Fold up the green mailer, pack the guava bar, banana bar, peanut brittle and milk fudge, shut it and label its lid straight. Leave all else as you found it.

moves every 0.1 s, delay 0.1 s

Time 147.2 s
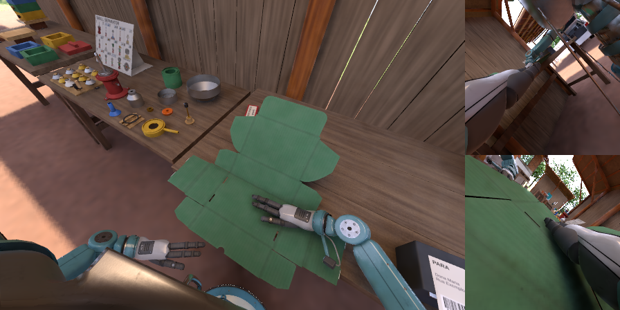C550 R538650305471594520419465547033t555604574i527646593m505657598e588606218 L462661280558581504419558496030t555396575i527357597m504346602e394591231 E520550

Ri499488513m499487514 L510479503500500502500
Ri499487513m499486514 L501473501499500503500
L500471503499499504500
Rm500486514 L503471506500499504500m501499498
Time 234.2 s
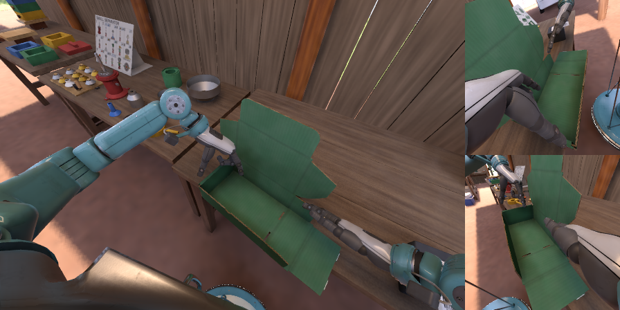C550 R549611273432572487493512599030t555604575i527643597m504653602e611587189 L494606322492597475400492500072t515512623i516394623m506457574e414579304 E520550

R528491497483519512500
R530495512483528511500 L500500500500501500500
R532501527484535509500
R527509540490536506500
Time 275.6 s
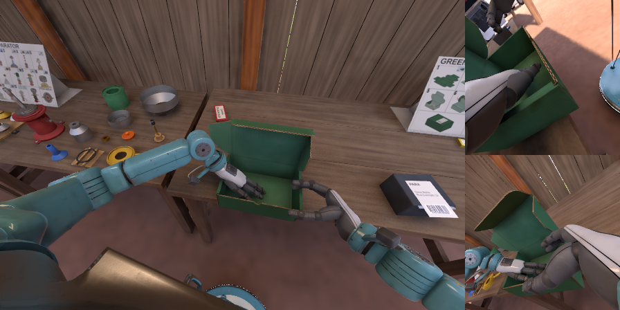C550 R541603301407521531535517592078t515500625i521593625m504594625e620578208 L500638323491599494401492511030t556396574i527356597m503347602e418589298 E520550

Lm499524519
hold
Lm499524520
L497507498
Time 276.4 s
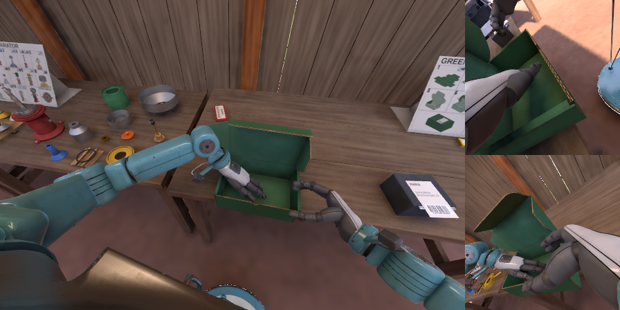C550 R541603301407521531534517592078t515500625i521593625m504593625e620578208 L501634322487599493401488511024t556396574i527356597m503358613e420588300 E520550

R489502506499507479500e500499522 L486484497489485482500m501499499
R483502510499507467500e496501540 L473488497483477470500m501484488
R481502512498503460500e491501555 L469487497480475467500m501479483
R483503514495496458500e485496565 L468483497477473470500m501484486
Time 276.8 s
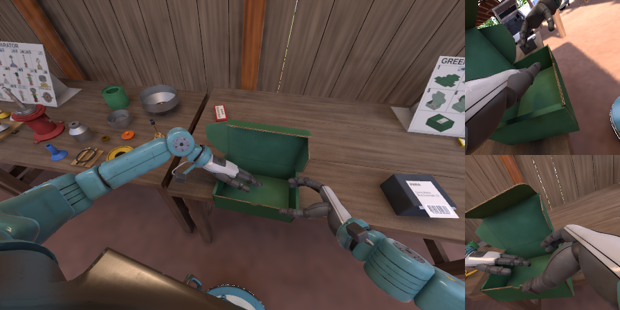C550 R537604303418544537544507590078t515500625i521593625m504593625e620578216 L498627319512597479401510493021t556396574i527356597m503364617e408588292 E520550

R485503517493490457500e481487571 L466479497474471477500m501491491
R485503521491484458500e476477573 L462476498471469484500
R486504525490480460500e472469570 L458475500470467490500
R487508531489477463500 L459477504470468492500
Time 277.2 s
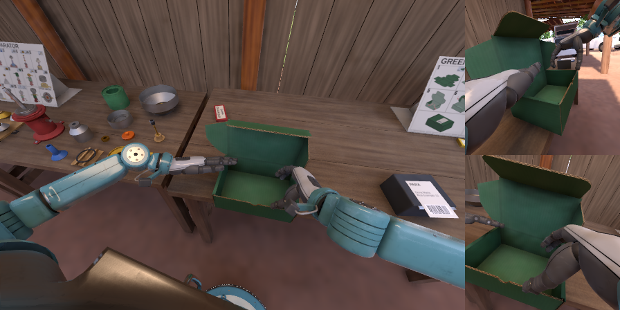C550 R531608311461590519526491596078t515500625i521593625m504593625e612574245 L483616318559571462426529440030t556396574i527356597m505347602e389584274 E520550

R487512536489473466500 L466481507472470489500
R490521531492477475500 L473484513475472485500
R495532516496488488500 L478486521476473482500
R500542503e492516498 L483484532476474483500
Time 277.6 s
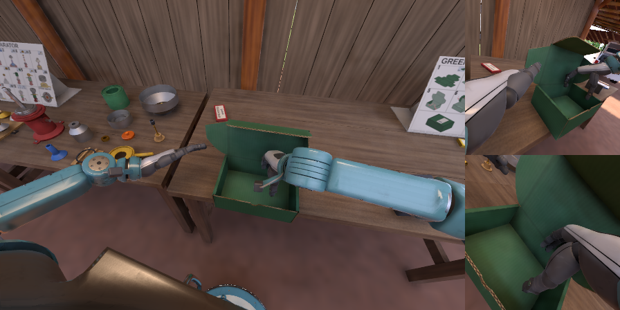C550 R528613322498600501493499600078t515500625i521593625m504593625e598562267 L471608321582548468458511410030t556396574i527356597m505346602e378574259 E520550

R501545499e495521493 L488482544476477486500
R500538500e495519494 L493485540482483491500
R500526500 L497492522491492496500
R500516499 L499498505
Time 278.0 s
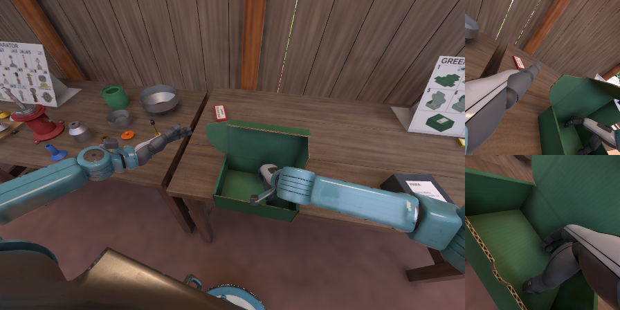C550 R528632323501600500490501599078t515500625i521593625m504593625e595569266 L466599338597521487491483402030t556396574i527356597m505346602e377571262 E520550

R500512500
R500513499m500501500
R501514498
Rm501503501
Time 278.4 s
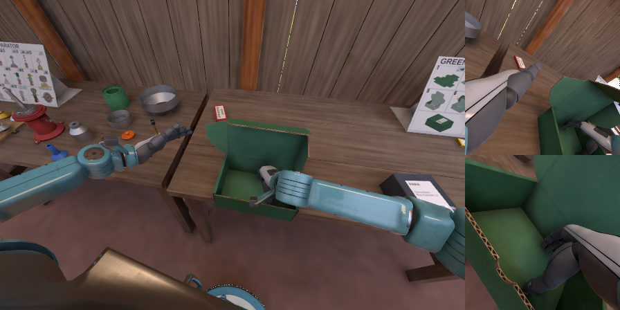C550 R527633325500600501490499599078t514499624i521593625m503591625e594571266 L466599339597521488491483402030t556396574i527356597m505346602e377570263 E520550

Rt501502500
Rm501504501
hold
Rt502503500m501505501
L501501502
Rm502505502
Rt502504501m502506502
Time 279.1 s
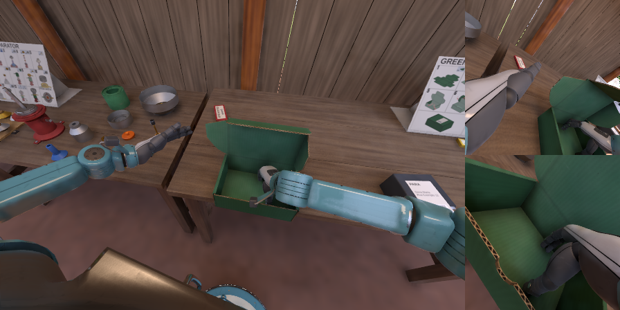C550 R527633324500600501490499599079t514499624i521593625m504592624e594571266 L466599339597521488491483402030t556396574i527356597m505346602e377570263 E520550

hold
hold
Rt502505501m501507502 Lt503502501i500502502m500501501
Lt518518511i498510510m500507506
Rm501508502 Lt521546529i496522519m500518515
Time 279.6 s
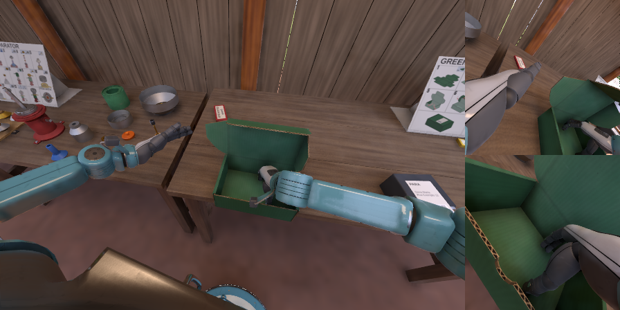C550 R528633324500600501490499600079t515499624i521593625m504592625e594571266 L466599339597521488491483402030t556396574i527356597m505346602e377570264 E520550

Rt502505501 L500501502t501574544i495529522m499530519
Lt459590540i496528517m499535515
Rt502506501m501509501 Lt445573523i498518509m500524509
Lm500514504
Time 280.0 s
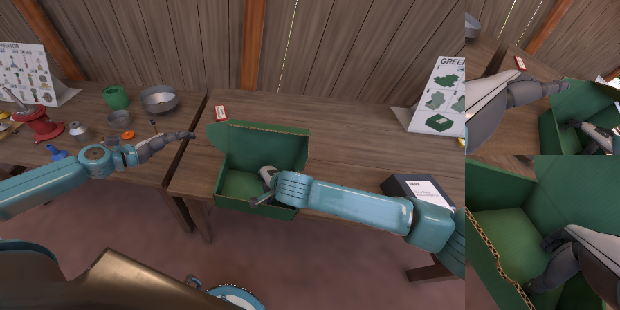C550 R527633324500600502490498599078t515499624i521593625m504592625e594571266 L466599339597521487491483402070t564466618i522386620m504377622e377570264 E520550

Lt477516498m500508501
Rm501509501 Lt490509497
Rm501510501 L510503507t493505498m500503500
L527506516500499500500
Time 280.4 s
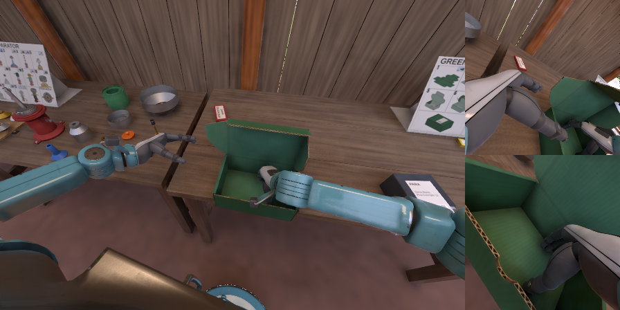C550 R528633324500600501490499599078t515500624i521593625m504592625e594571266 L466599339597521488491483402096t519508624i521398625m504393625e377570264 E520550

L537506515
Rm501510501 L538505504
L536505494t500501500
Rt502506501 L523504487
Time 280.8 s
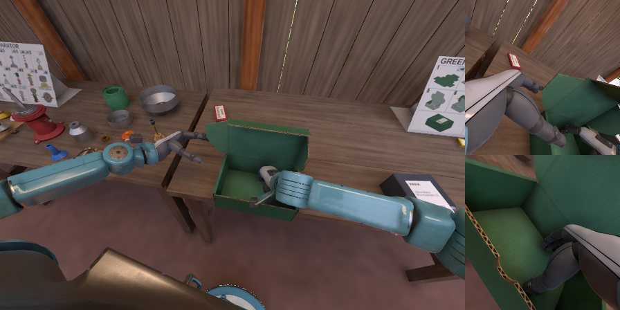C550 R527633324500600501490499599078t515500624i521593625m504592625e594571266 L479601342597521488492483402096t515512623i521398625m504394625e381571275 E520550

Rm501511501 L505503479
L498503472i500495498
L502503471
L511502476i500495498
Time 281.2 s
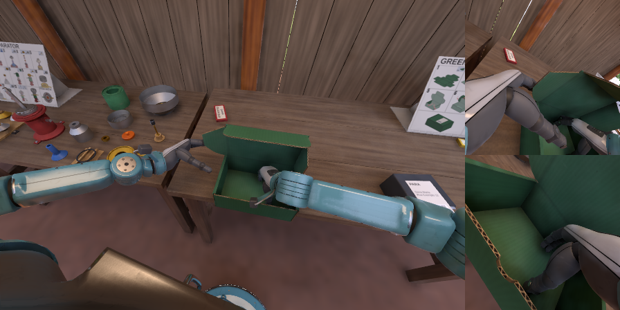C550 R528633324500600501490499599077t515501625i521593625m504593625e594571266 L485602334597521489492483402096t515513623i521396625m504394625e380568277 E520550

Rt503505500 L520501481499499500500
Rm501511500 L526499488500497500500
L530498495500495500500m500503500
L532499503499494500500i501499500m501503501
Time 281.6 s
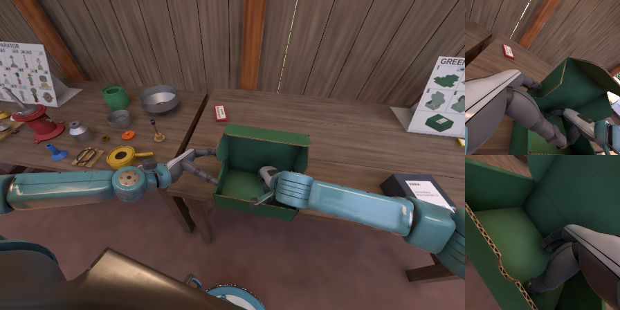C550 R528633324501600502490499599078t515501624i521593625m504593625e594571266 L491602326597521492495484401096t515513623i521393624m504392625e381565281 E520550

L531499510499494500500m501504501
Rt503505501 L527501517500494500500m500501500
L522502523500496500500i501502501m500499500
Rm501506501 L515502520500498500500
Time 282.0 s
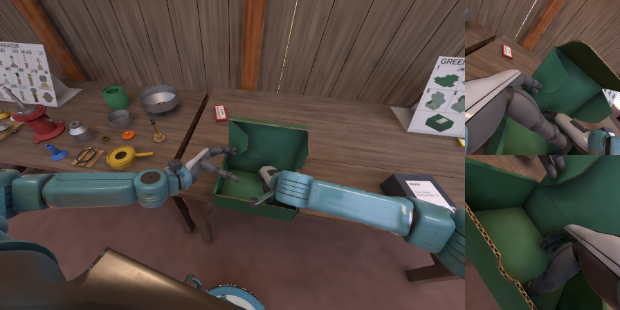C550 R527633324500600501490499599080t515500624i521593625m504596625e594571266 L501601328598521501504483402096t515512623i521391623m504395626e389574288 E520550

Rm500504501 L507502511i501501500
Rm500502501 L497502495500504500500
Rm500501501 L488502478500509500500
Rm500500501 L482502467499511500500i500501500
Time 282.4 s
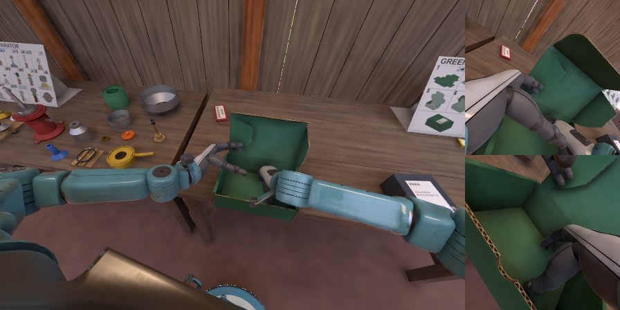C550 R527633324500600501490499599081t515500624i521593625m505599625e594571266 L506602333598521503507483402096t515512623i522395624m504395626e392575290 E520550

Rm500499501 L481502463499510500500
Rt504506501m500498501 L481501462500507500500i499502501
Rm500497501 L480501462
Rm500496501 L485500472i499500500
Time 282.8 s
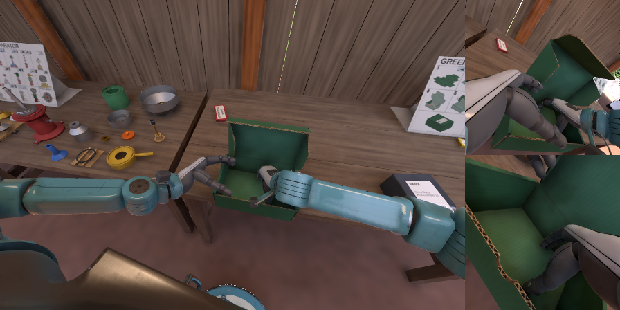C550 R527633324500600501489499599081t515500624i521593625m504598625e594571266 L498602316597521489493483402096t515513623i522396624m504394626e383568282 E520550

Rt504507501 L494500487i500498499
Rm500494501
Li500499500
Rm500493501 Li500499500
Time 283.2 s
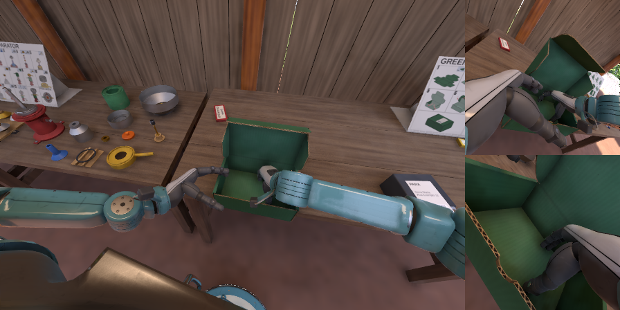C550 R527633324500600501489499599081t515499624i521593625m504598625e594571266 L494602308597521489492483402096t515513623i521395624m504394626e379565278 E520550

Rm500492501
Rm500491501 L495502504
Rt504508501m500490501 L476506510502498502500
Rm500489501 L459511517505496505500
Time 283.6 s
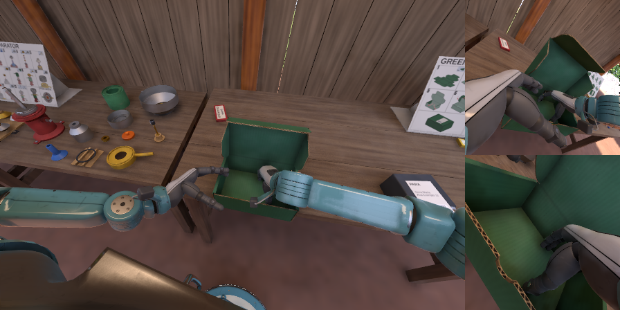C550 R527633325500600501489499599081t515499624i521593625m504598625e594571266 L493602309597521489492483402096t515513623i521394624m504394626e379565278 E520550

L458518524507499506500
R501513497t504509501m500490501 L469523531507503505500
R501510498 L487528535507507505500
R500506499m500490501 L502531536506510505500e514525513
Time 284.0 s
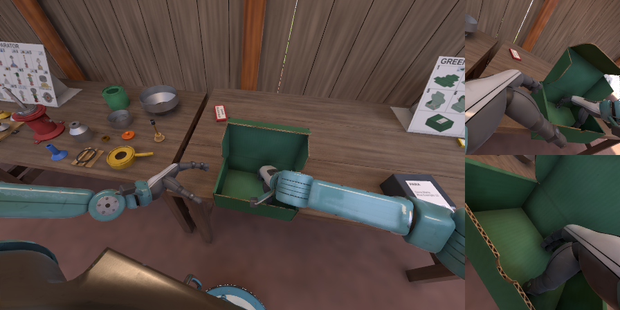C550 R527633325500600502489498599080t515499624i521593625m504595625e594571266 L477609318595529492494492401096t515513623i521394624m504394626e375555277 E520550

R500502499 L514535534505510505500e522530522
R500498500t502507501 L522537530505509505500e528531527
R500496503t501503501 L523528518503505503500
R500495508t498495500m500499500 L518511506
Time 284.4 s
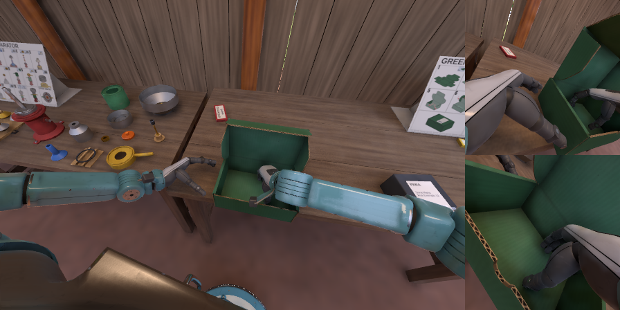C550 R527632324500600501490499599068t518507625i521593625m504587626e594570266 L481624331591536481480499402096t515513623i521394624m504394626e384567284 E520550

R506496510t497493499m500505499 L515502501
R513499509m500507499 L517500504
R521500509t498496499m500507499 L522500507
R526500510m500505499e514491494 L526500509
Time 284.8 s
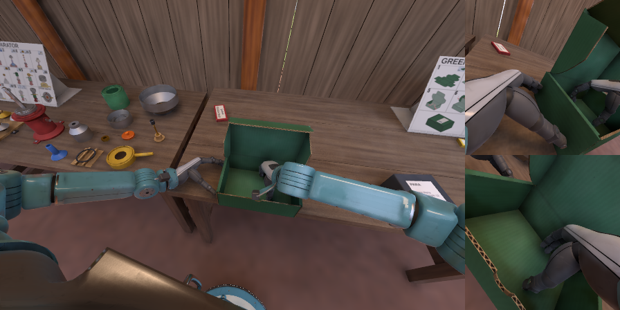C550 R530631328500600500490500599074t516502625i521593625m504589626e594569266 L489627333591537480479500402096t515513623i521394624m504394626e389573287 E520550

R532500512e516490493 L531501511
R538501514500499500500m500501500e517490491 L537500514
R543501516e518490490 L543501516
R547501518e517490491 L547500517500499500500
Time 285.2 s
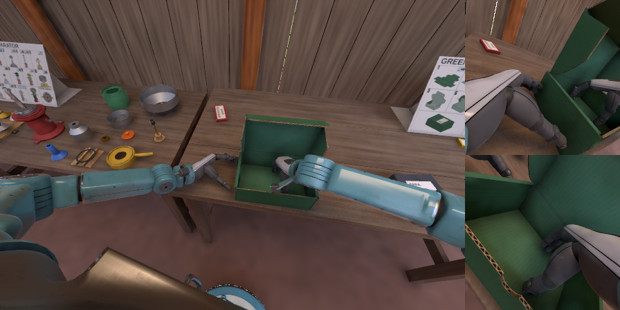C550 R543631333500600500489500599078t515500624i521593625m504594625e601565263 L502627338591537480479500402096t515513623i521394624m504394626e398581290 E520550

R550501518e515490492 L549501518
R551500519500499500500 L549501518500499501500
R548500518 L547500517
R543500516 L543501515500499500500
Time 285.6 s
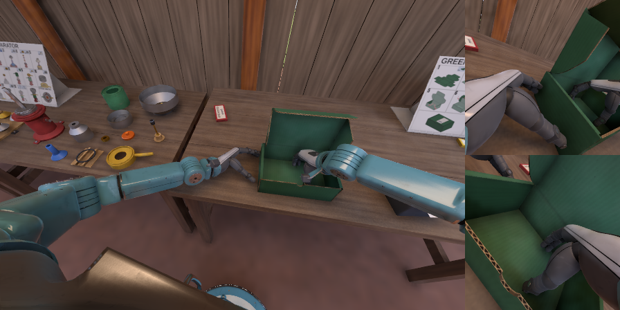C550 R563631340500600500488500599078t515500624i521593625m504594625e607561260 L523627346591537481480500402096t515513623i521394624m504394626e415591294 E520550

R537500514 L537501514
R532500512 L532500511500499500500
R526500510 L526500510
R521500508 L520500508
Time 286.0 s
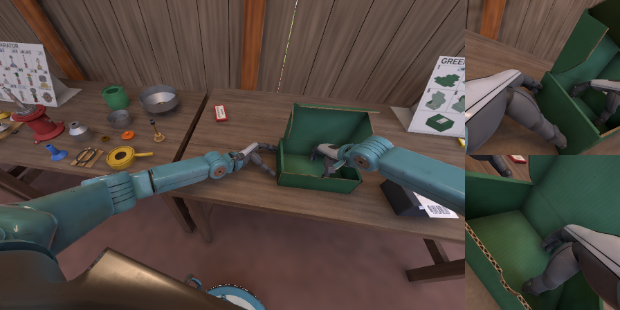C550 R580631347500600500488500599078t515500624i521593625m504594625e609559259 L539627351591537481480499402096t515513623i521394624m504394626e432593299 E520550

R512491501 L501494507
R504480493e512486493 L478486507
R499480491 L474486506
L487493502
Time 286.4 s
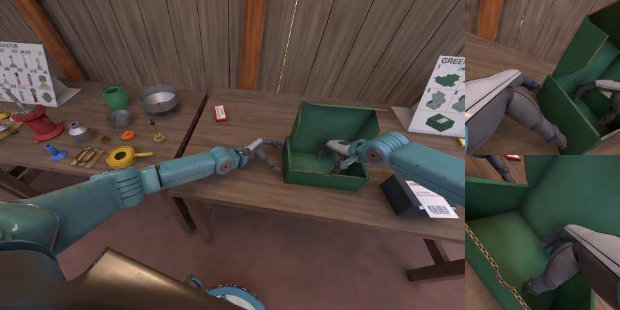C550 R585629348500600500488500599078t515500624i521593625m504594625e610556258 L542625354591537482481500402096t515513623i521394624m504394626e432591301 E520550

R500499499500499500500
L500501500
hold
hold
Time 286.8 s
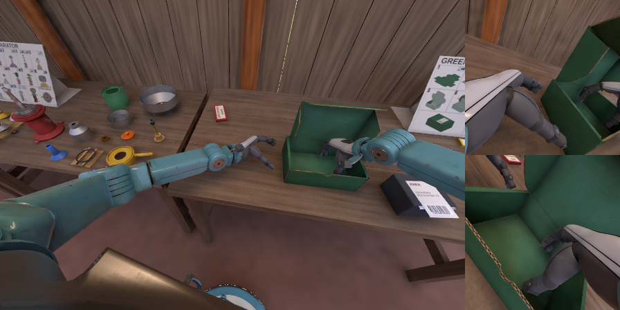C550 R585625346500600500487500599078t515500624i521593625m504594625e612555257 L536623355591537482481500402096t515513623i521394624m504394626e429589302 E520550

hold
hold
R500500499
L500499500
hold
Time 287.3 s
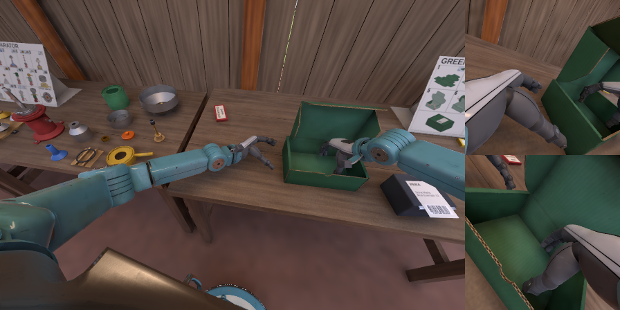C550 R585625346500600500487500599078t515500624i521593625m504594625e612555257 L536623355591537482481500402096t515513623i521394624m504394626e429589302 E520550

hold
R498484497500499500500 L478485499508503511500
R495468494500498500500 L455470499517505522500
R494460492500497500500 L444463497522503527500
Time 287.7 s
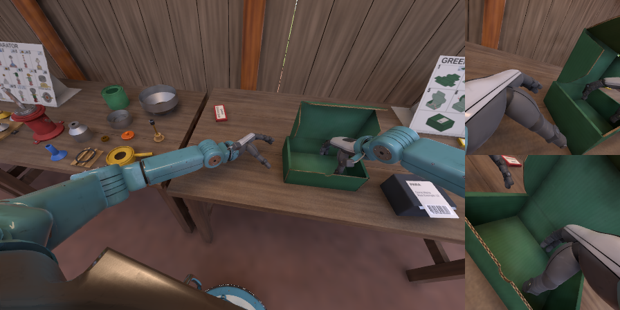C550 R585620345500600500486500599078t515500624i521593625m504594625e613553256 L530619355586548483478505403096t515513623i521394624m504394626e426589301 E520550

R496464490502497501500 L445464495524499526500
R506471479514500504500 L446464494527496525500
R513478466527502507500 L446465492529494523500
R514480458530505507500 L446466490531493521500
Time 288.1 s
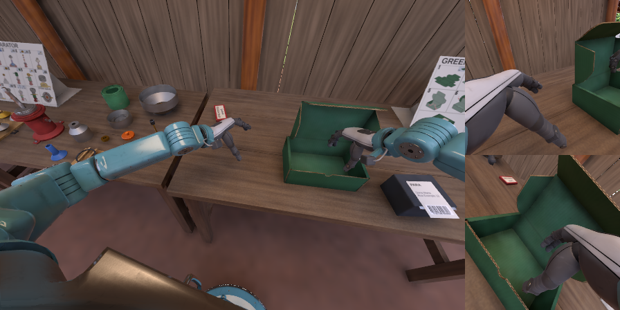C550 R585606339497599514485485598078t515500624i521593625m504594625e621548248 L506605354562578509474531408096t515513623i521394624m504394626e406583296 E520550

R512480459526508504500 L446467490532492520500
R511479459523513501500 L446468489532491520500e462476477
R511477456521518498500 L450470487529491518500e466473478
R511474452520522497500 L470480491518495511500
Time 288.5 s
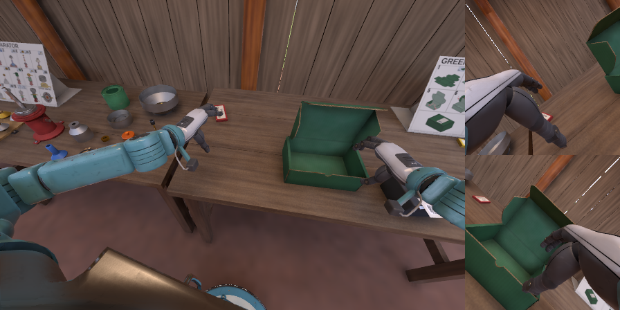C550 R590598325497588546497453588078t515500624i521593625m504594625e629556219 L485593352538580547472558424096t515513623i521394624m504394626e390575287 E520550

R509473453518524497500 L489493497507498504500
R505482470511516498500
R502493489
R501500499501502500500
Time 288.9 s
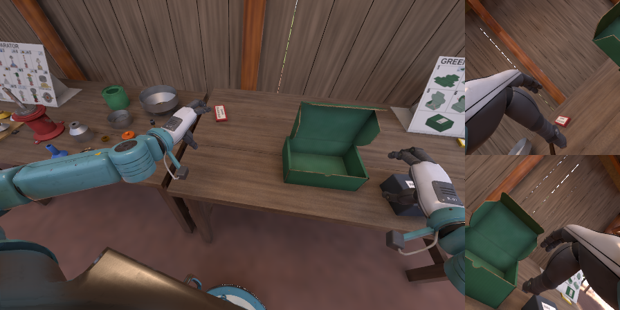C550 R594587308516574565518433572078t515500624i521593625m504594625e630557204 L477587350528574561469567433096t515513623i521394624m504394626e385570283 E520550

R500501500500501500500
hold
hold
B504500497
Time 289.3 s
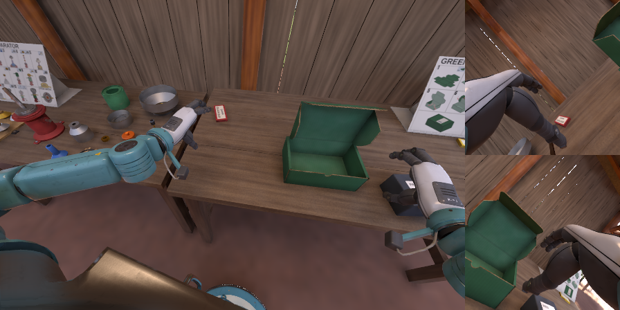C550 R594587308517574565519433572078t515500624i521593625m504594625e630558204 L477588350528574561469567433096t515513623i521394624m504394626e385571283 E520550

B514503489
B527507478
B540509467
B550511459
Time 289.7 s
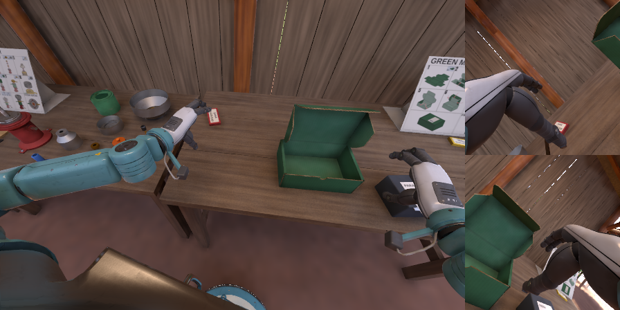C550 R594587308517574565519433572078t515500624i521593625m504594625e630558204 L477587350528574561469567433096t515513623i521394624m504394626e384571280 E520550

B555512455
B556512454
B553511457
B545510463
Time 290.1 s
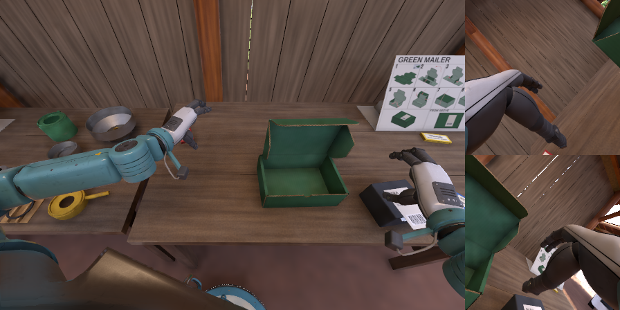C550 R594587308517574565519433572078t515500624i521593625m504594625e630558203 L477588350528574561469567432096t515513623i521394624m504394626e384571278 E520550

B534508471
B521505482
B507501493
hold
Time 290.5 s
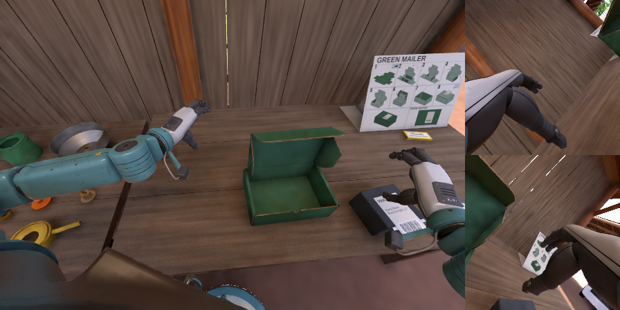C550 R594588308517575564519433572078t515500624i521593625m504594625e630558203 L477588350528574561469567432096t515513623i521394624m504394626e385570283 E520550

hold
hold
hold
hold
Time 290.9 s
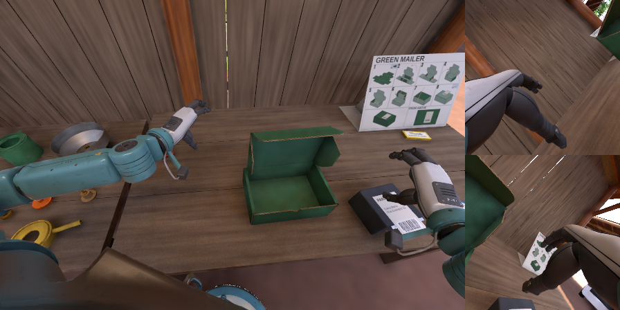C550 R594588308517574565519433572078t515500624i521593625m504594625e630558204 L477588350528574561469567432096t515513623i521394624m504394626e385571283 E520550

hold
hold
L498502502498501502500t500499500i500502501m500501500
L487512512491505511500t500494502i500509502m500506500
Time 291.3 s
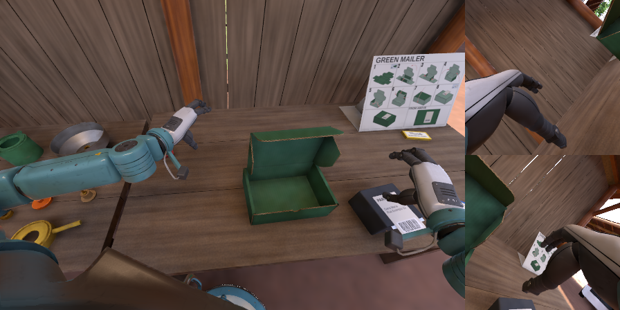C550 R594587308517574565519433572078t515500624i521593625m504594625e630558204 L477588350528575561469567432096t515512623i521394624m504394626e385571283 E520550

L475523524483509520500t500491501i500509501m500512499
L466527528479511522500t500492501m500511500
L463527526479511519500t500495500i500503500m500505500
L463527524481512516500t500498500i500501500
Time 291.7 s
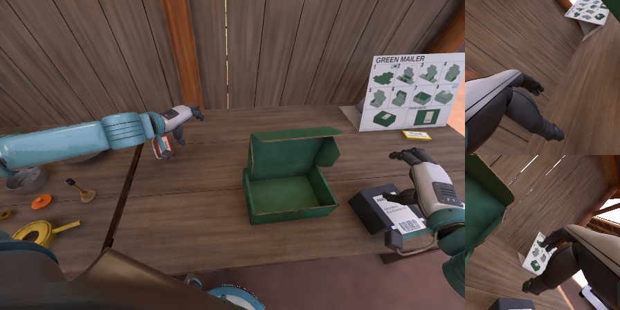C550 R594587308517574565519433572078t515500624i521593625m504594625e630558204 L467596357514590542448543426085t515504625i521403625m504404625e382558287 E520550

L464527523484513514500t500496501i500504501m500502500
L465527521486514511500t500498500i500501500m500501500
L466527519487515508500t500497500
L465527518488517505500t500494500i500502500m500501500
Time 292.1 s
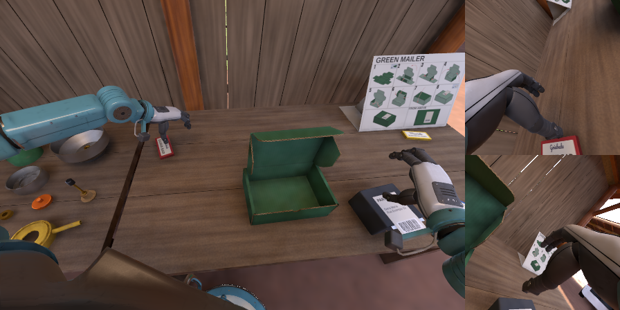C550 R594588308517574565519433572078t515500624i521593625m504594625e630558204 L449610367499599515427509432079t515500625i521406626m504406625e383554291 E520550

L464528518490518503500t500501500i500501500m499500500
L463528517492518500500t500502500
L464526516495517498500i500499500m500499500
L476517510497512498500
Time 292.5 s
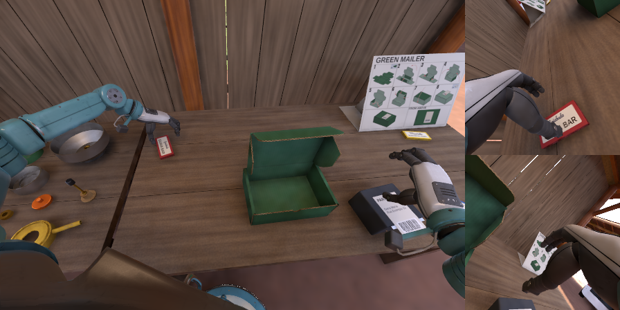C550 R594587308517574565519433572078t515500624i521593625m504594625e630558204 L434621374499600501412500452078t515500625i521407626m504407625e390559297 E520550

L490508504
hold
hold
hold
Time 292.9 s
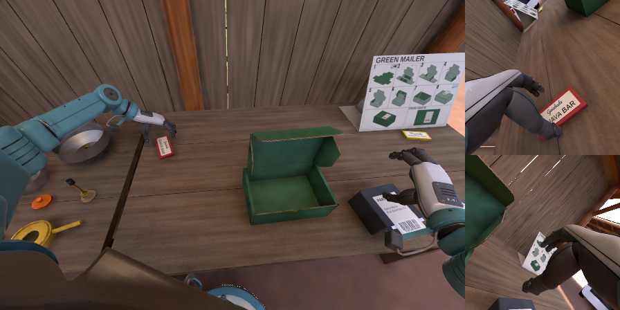C550 R594587308517574565519433572078t515500624i521593625m504594625e630558204 L430624376500600499409500459079t515500625i521406626m504406625e395563301 E520550

hold
hold
L499500499
hold
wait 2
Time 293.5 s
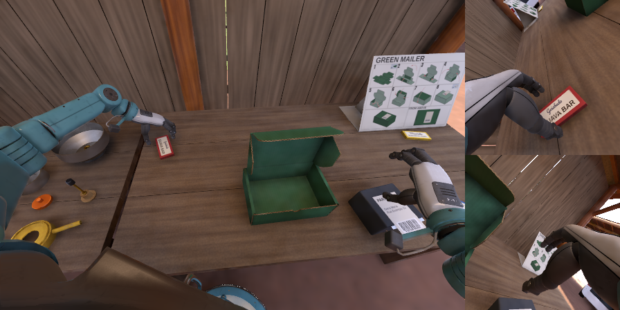C550 R594587308517574565519433572078t515500624i521593625m504594625e630558204 L429624376500600500409500459079t515500625i521406626m504406625e394563301 E520550

L501509499
L502519497
L502524497
L501522499
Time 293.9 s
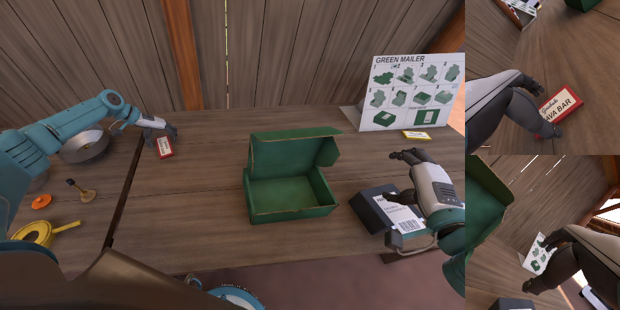C550 R594588308517574565519433572078t515500624i521593625m504594625e630558204 L430630375500600499409500459079t515500625i521406626m504406625e395564300 E520550

L501514500
hold
hold
hold
Lt500499499i500501499m500503500
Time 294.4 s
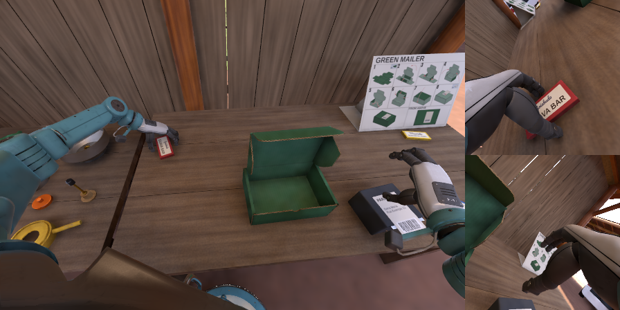C550 R594587308517574565519433572078t515500624i521593625m504594625e630558204 L430634375500600500409500459079t515500625i521406626m504406625e397567301 E520550

Lt500493499i500506499m500509500
Lt500489500i500511500m500512500
L499501500t500487500i500513500m500512500
Lt500488500i500512500m500512500
Lt500497500i500502500m499500500
